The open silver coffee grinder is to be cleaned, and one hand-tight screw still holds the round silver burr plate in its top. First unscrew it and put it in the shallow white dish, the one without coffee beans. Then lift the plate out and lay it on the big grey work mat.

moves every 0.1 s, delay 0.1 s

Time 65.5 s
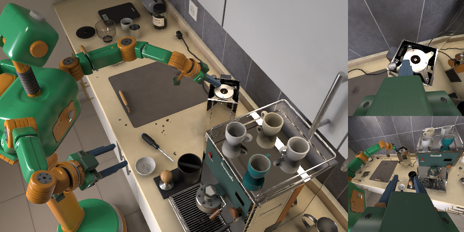C551 R462693373556551565559531425044e402671376 L543749490571568516522500403000e454712503

L494501506
L492500515
L494499515
L496499509
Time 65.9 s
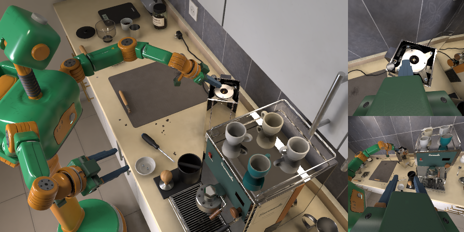C551 R463693370556551566559532426044e402671376 L543749491572568516522500402000e453713505

R497499504 L500499496
L503500486
L501502486
R500502496 L497501494
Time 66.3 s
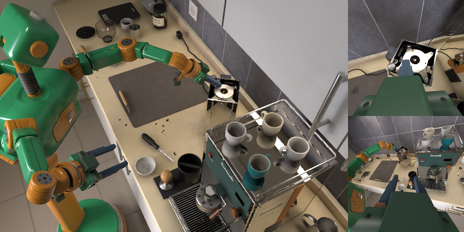C551 R462693373556551565559531425044e402672376 L543749490571568516522500403000e454712502

L493501506
L492500515
L494499515
L496499508
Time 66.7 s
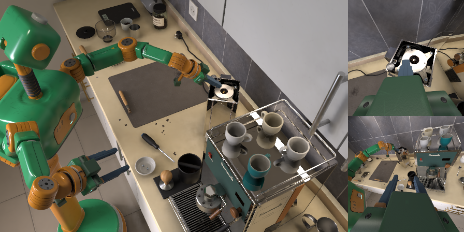C551 R463693371556551566559532425044e402671376 L543749491572568516522500402000e453713505

R497499504 L500499497
L503500486
L501501486
L496501495
